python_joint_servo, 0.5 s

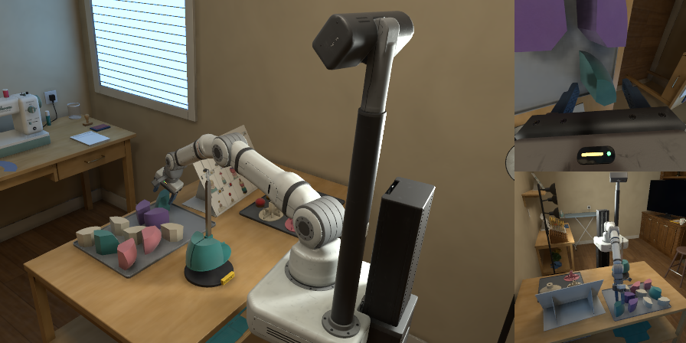R joints 19 75 46 4 30 -114, 859 -269 87, 48 -13 -87, 88 7 47, 73. Torso joints 599. Base. Camera -305 964 977, 46 -78 -42, -86 -52 4
arm.servo_j([0.334, 1.302, 0.807, 0.072, 0.519, -1.993])
arm.gripper.move(0.073)
torso.move(0.599)
base.move(0.000, 0.000, 0.000)

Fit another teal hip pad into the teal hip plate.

arm.servo_j([0.332, 1.404, 0.654, 0.065, 0.567, -1.983])
